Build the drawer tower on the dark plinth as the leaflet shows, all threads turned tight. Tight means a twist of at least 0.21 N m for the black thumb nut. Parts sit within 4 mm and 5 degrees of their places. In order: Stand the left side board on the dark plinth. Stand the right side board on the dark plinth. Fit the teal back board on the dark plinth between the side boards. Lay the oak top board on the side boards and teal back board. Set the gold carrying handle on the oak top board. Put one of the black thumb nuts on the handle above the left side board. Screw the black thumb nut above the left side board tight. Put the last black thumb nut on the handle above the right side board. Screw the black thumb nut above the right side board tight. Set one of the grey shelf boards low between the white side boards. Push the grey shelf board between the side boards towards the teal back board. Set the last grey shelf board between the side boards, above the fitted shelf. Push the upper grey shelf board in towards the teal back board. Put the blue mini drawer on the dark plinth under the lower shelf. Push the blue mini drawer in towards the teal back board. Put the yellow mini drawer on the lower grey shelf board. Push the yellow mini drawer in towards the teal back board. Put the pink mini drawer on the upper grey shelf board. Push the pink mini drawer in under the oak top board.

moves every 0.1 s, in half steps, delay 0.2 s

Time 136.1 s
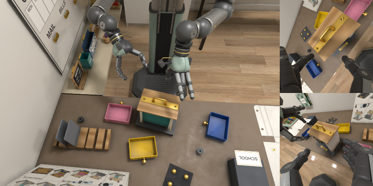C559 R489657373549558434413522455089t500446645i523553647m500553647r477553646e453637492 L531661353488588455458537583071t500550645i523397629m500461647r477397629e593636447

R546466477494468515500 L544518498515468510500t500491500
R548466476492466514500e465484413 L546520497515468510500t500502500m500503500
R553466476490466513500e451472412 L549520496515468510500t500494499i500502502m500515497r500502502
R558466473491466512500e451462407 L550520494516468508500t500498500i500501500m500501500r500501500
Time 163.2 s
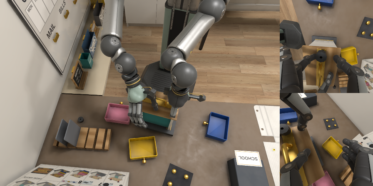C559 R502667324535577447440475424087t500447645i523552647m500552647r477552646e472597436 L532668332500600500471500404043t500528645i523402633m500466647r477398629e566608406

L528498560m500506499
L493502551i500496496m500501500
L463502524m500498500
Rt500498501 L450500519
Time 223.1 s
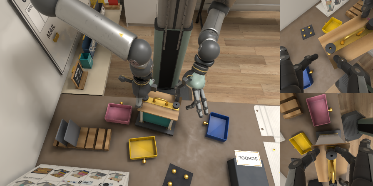C559 R500668343500600500529500596042t500472645i523594636m500533647r477602629e440567366 L539669339467580450435518573040t500528645i523398630m500470647r477398629e591638451

R500500556m500497500 L503522503
R466498525e467490517
R453498516m500501500
R448502523t500503500 Lt500507502
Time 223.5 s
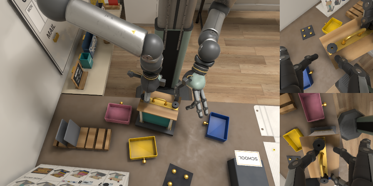C559 R504668350500600499529501596037t500471645i523594636m500526647r477602629e438568367 L539668339466580450434518573044t500532645i523398630m500470647r477398629e591638450

R456502491t500507499
R469500447t500508499
R502498445t500504499 L503522503t500507502
R536500475t500501500
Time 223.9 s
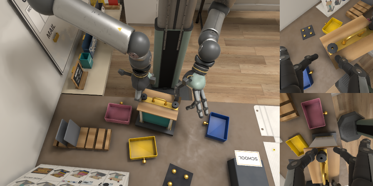C559 R494669348500600500529501596038t500470645i523594636m500527647r477602629e432566371 L539668339467580450434518573043t500531645i523398630m500470647r477398629e591637451

R549500485
R551498479t500499500m500497500 Lt500510502
R544498513m500493499
R533500558m500491499
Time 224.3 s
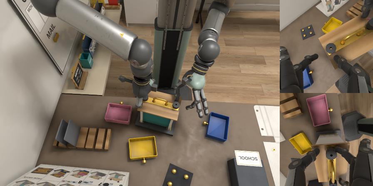C559 R500669342500600500529500596043t500472645i523594636m500533647r477602629e440567366 L539668339467580450435518573041t500529645i523398630m500470647r477398629e591638450

R500500556m500497499
R464498525m500499500
R451500515m500501500e458490524
R448502523t500503500e457490526
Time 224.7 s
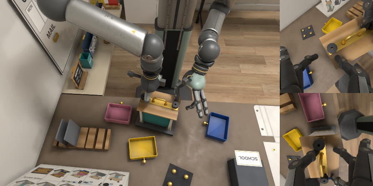C559 R504668350500600499529501596036t500471645i523594636m500525646r477602629e438568367 L539668339466580450434518573044t500532645i523398630m500470647r477398629e591638450

R458502492t500507499e472490517
R472500446t500508499
R502498445t500504499 Lt500507501
R536498475t500501500
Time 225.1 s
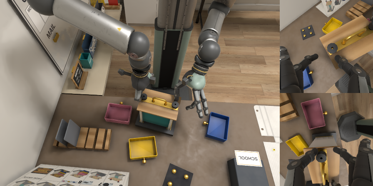C559 R494669348500600500529500596038t500470645i523594636m500526646r477602629e433566371 L539668339467580450434518573043t500531645i523398630m500470647r477398629e591637450

R549498485 L506522502
R550498481t500499500
R544500513m500493499 L501522503
R534500556m500491499 Lt500510503
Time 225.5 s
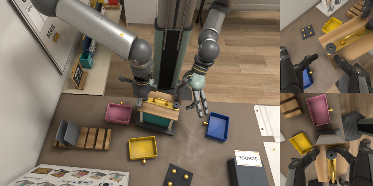C559 R500669343500600500529500596043t500472645i523594636m500533647r477602629e440567366 L539669339467580450435518573041t500529644i523398630m500470647r477398629e591637450

R500500554m500497500 Lt500509503
R466500525
R450500517m500501500 Lt500508502
R446502524
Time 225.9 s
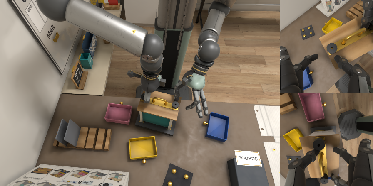C559 R504668350500600499529501596036t500471645i523594636m500525647r477602629e438568367 L539668339466580450434518573044t500532645i523398630m500470647r477398629e591637450

R456502491t500507499e474490516 Lt500507502
R473500444t500508499e499486497 L502522505
R505498444t500504500
R537500476t500501500
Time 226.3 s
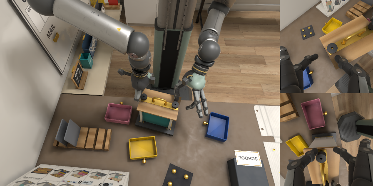C559 R494669348500600500529500596038t500470645i523594636m500526647r477602629e433566371 L539668339467580450434518573043t500531645i523398630m500470647r477398629e591638451

R549498485
R550498477t500499500
R531500480m500493499
Rm500491499
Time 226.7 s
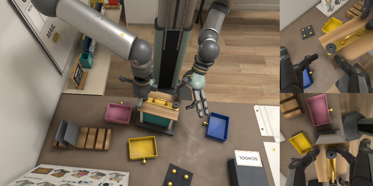C559 R500669342500600500529500596043t500473645i523594636m500533648r477602629e440567366 L539668339467580450435518573041t500529645i523398630m500470647r477398629e591638450

R500500500m500497499 L503524503t500509502
hold
Rm500501500 L505522504
hold
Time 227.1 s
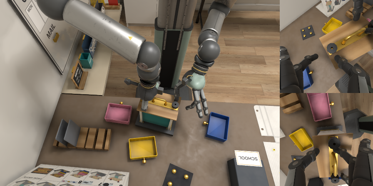C559 R502669340500600500529500596035t500472645i523594636m500525646r477602629e441567365 L539668339467580450434518573043t500531645i523398630m500470647r477398629e591638451

R503500499
R501502498
hold
hold
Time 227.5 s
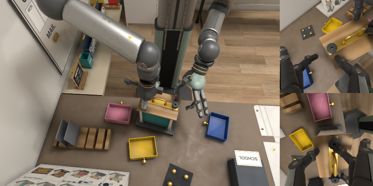C559 R502669340500600500529500596036t500472645i523594636m500526646r477602629e441567365 L539668339467580450434518573043t500531645i523398630m500470647r477398629e591638451

R502498501
hold
R508498518
R517496554
R509494566 Lt500508501
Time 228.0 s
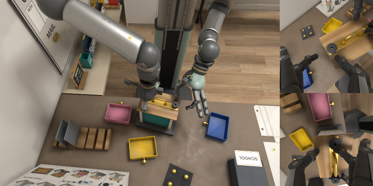C559 R503669341500600500529500596036t500472645i523594636m500526646r477602629e441568365 L539668339467580450434518573043t500531645i523398630m500470647r477398629e591638451

R480496539
R459500516
R449502521 L503522503
R453502510t500505499 Lt500506502
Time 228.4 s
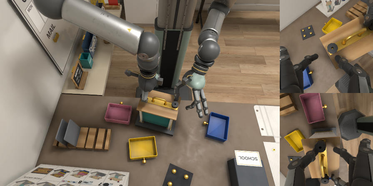C559 R502668350500600499529501596040t500469645i523594636m500526646r477602629e438568367 L539668339466580450434518573045t500532644i523398630m500470647r477398629e591638451

R465500465t500506499e486488507 Lt500506502
R487498439e510490491 Lt500506502
R522498459t500501500e528494479
R545500483 L506522502
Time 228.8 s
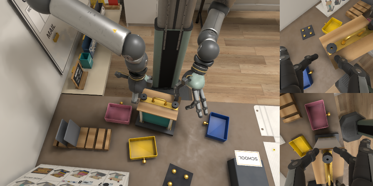C559 R492668345500600500529500596036t500472645i523594636m500526646r477602629e432566371 L539669339467580450434518573042t500530644i523398630m500470647r477398629e591637450

R550498481
R548498493 Lt500510503
R539500537498502499500m500491499 L504522501
R519500561m500493499 Lt500510503
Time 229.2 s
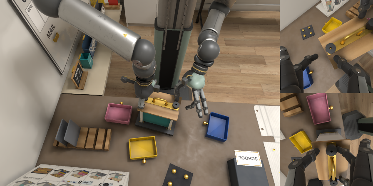C559 R500668342500600500529500596043t500472645i523594636m500533647r477602629e439567367 L539669339467580450435518573041t500529644i523398630m500470647r477398629e591638450

R484500541m500498500
R457500515
R447502520m500501500
R453502510t500505499
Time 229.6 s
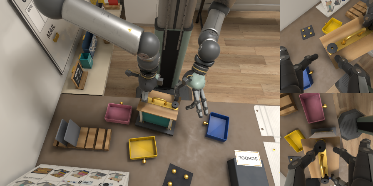C559 R500668350500600499529501596040t500467646i523594636m500526647r477602629e436568368 L539668339466580450434518573044t500532645i523398630m500470647r477398629e591638451

R465500465t500506499 L502522505
R487498439
R522498459t500501500
R543500483
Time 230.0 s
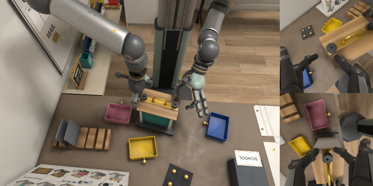C559 R492668346500600499530501595037t500472645i523594636m500526647r477602629e431567372 L539668339467580450434518573042t500530645i523398630m500470647r477398629e591638451

R550498481 L503522503
R550498494e537500478 Lt500510501
R541500538m500491499e520500488
R517500560m500493499e494504504
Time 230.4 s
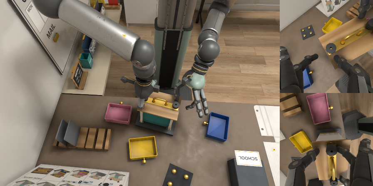C559 R502668342500600500529500596041t500472645i523594636m500531647r477602629e440568366 L539668339467580450435518573042t500530645i523398630m500470647r477398629e591638450

R482498540m500498500
R458498518 L502522505
R448502523m500501500
R453502510
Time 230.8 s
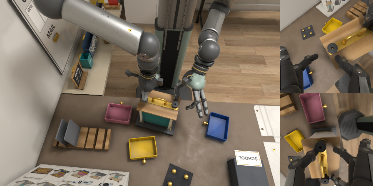C559 R502668349500600499530501596038t500469645i523594636m500525647r477602629e438568367 L539668339467580450434518573045t500532644i523398630m500470647r477398629e591637450

R465500463t500506499 Lt500507502
R487498439 Lt500507502
R522498461t500501500
R543500483
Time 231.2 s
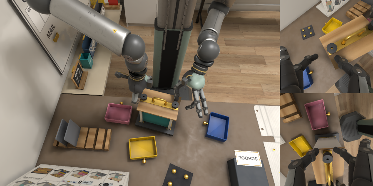C559 R493668345500600500530500596036t500472645i523594636m500526647r477602629e432567371 L539669339467580450434518573043t500531644i523398630m500470647r477398629e591637451

R550500481 L503522503t500508503
R548498493 Lt500509503
R539498537m500491499e517500490
R517500560m500493499e499486497
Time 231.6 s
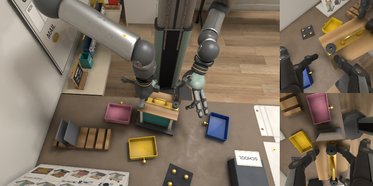C559 R502668342500600500529500596041t500472645i523594636m500531647r477602629e440568366 L539669339467580450435518573042t500530644i523398630m500470647r477398629e591637450

R483500538m500498500e480478507 Lt500509502
R458500518e465484518
R448500523m500501500e455492527
R453500511t500505499e463494524 Lt500507502
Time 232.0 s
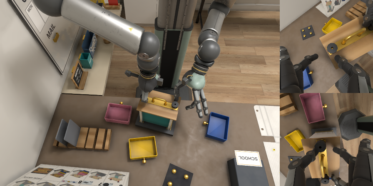C559 R500668349500600499529501596040t500468646i523594636m500525647r477602629e437565367 L539668339466580450434518573044t500532645i523398630m500470647r477398629e591638450

R465500465t500506499e486494509
R487500439e509496493 L503522503
R522500461t500501500e526502482 L506522502
R543500483e537504476
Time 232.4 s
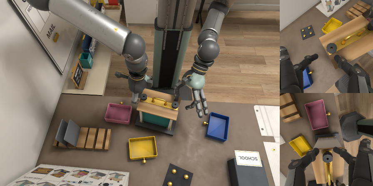C559 R493668345500600500530500595036t500472645i523594636m500526647r477602629e433563370 L539668339467580450434518573042t500530645i523398630m500470647r477398629e591637450

R550498481
R550498492 Lt500509501
R542498536m500490499
R519500561m500493499 Lt500509501
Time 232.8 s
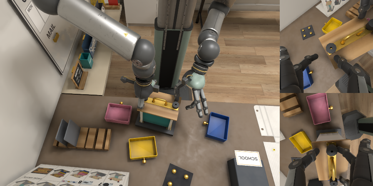C559 R502668342500600500529500596041t500472645i523594636m500531647r477602629e441564365 L539668339467580450435518573042t500530645i523398630m500470647r477398629e591638450

R482500540m500498500
R456500519 L502522505
R448502523m500501500
R453502511
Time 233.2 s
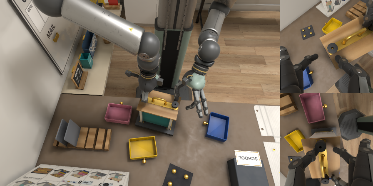C559 R500668350500600499529501596040t500468646i523594636m500526647r477602629e437565367 L539668339467580450434518573044t500532644i523398630m500470647r477398629e591637451

R465500465t500506499 Lt500506502
R488498437
R522498459t500501500e530492478
R545500483 L506522502
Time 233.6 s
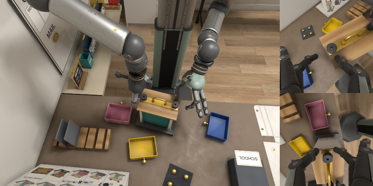C559 R492669346500600499530501595037t500472645i523594636m500526647r477602629e432564371 L539669339467580450434518573042t500530644i523398630m500470647r477398629e591637451

R552498482
R546498475 Lt500510503
R525498480m500490499 L504522501
Rm500489499 L506524502
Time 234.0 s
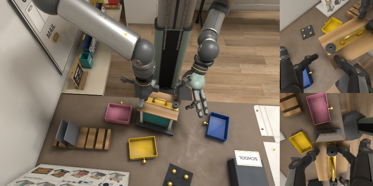C559 R501669341500600500529500596044t500472645i523594636m500534648r477602629e441564365 L539669339467580450435518573042t500529644i523398630m500470647r477398629e591638450

Rm500491499 Lt500509502
Rm500492498
R507500516 L505522504
R527500545
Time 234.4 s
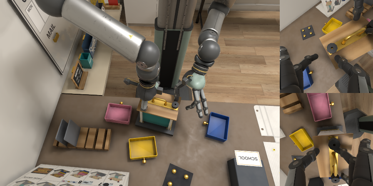C559 R502669340500600500530500596037t500472645i523594636m500527647r477602629e442564364 L539668339466580450434518573043t500531645i523398630m500470647r477398629e591638451

R526500555
R489498532m500502501 Lt500508502
R461500517m500504501
R451500520m500504501 Lt500507501
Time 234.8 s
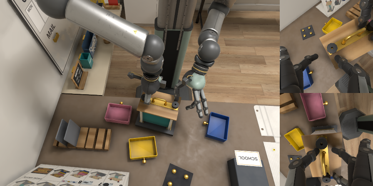C559 R504669348500600500530501595032t500472645i523594636m500522646r477602629e441565365 L539668339466580450434518573044t500532645i523398630m500470647r477398629e591638450

R455500506m500503500
R465502465t500504499m500502500
R489500440
R522498461t500501499 Lt500507502
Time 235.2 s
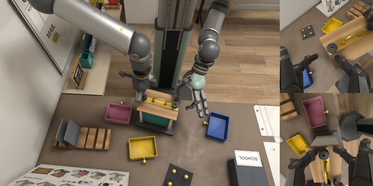C559 R495669346500600500530500596037t500471645i523594636m500526646r477602629e434565369 L539668339467580450434518573043t500531644i523398630m500470647r477398629e591638451

R545498479e537496476 L505522504
R555500474m500490499 L503522503
R552498488m500486498 Lt500510502
R542500536m500484498 Lt500511502
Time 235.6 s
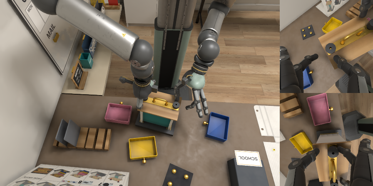C559 R501669341500600500529500596047t500472645i523594636m500537648r477602629e441564365 L539669339467580450435519573041t500528644i523398630m500470647r477398629e591638450

R518500563m500495499 L505524504
R482498540m500501500 Lt500508502
R458498520m500503501 L502522505
R454500518m500503501
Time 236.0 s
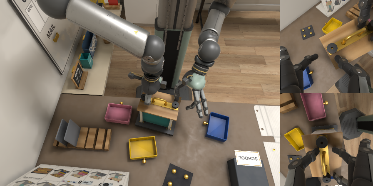C559 R504669348500600500530500595034t500472645i523594636m500524646r477602629e441566365 L539668339466580450434518573044t500531644i523398630m500470647r477398629e591637451

R455502506t500501500
R465502465t500504500
R487498441
R522498461 Lt500508503
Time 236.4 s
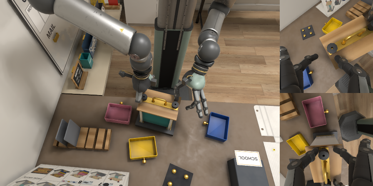C559 R495669346500600500530500596038t500471645i523594636m500526647r477602629e434565369 L539668339467580450434518573043t500531644i523398630m500470647r477398629e591638451

R546498477m500495499
R557498475m500490499e545498473
R555500487m500486498
R540500535m500484497 Lt500513503
